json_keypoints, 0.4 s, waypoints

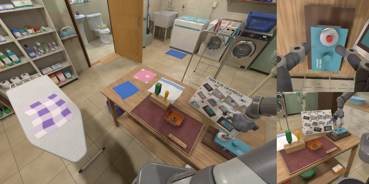R 430 -352 978, -1 0 -100, 84 -54 -1, 53, tips 0 -39 176, 30 114 166, 0 37 178, -30 119 162. Base. Camera 21 169 1680, 69 11 -72, 16 -99 0
{"arm": {"points": [431.1, -352.5, 1097.7, 399.6, -332.5, 978.0, 460.9, -371.3, 977.4], "thumb": [0.0, -38.7, 176.2], "index": [30.3, 114.0, 165.5], "middle": [0.0, 37.2, 178.2], "ring": [-30.3, 119.1, 161.6]}, "base": [0.0, 0.0, 0.000]}

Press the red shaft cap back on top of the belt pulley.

{"arm": {"points": [371.2, -303.2, 1134.9, 328.2, -275.7, 1015.6, 411.7, -328.6, 1014.2], "thumb": [0.0, -51.9, 176.3], "index": [30.3, 124.0, 157.6], "middle": [0.0, 50.1, 178.2], "ring": [-30.3, 125.7, 155.8]}, "base": [0.1, 0.0, 0.000]}
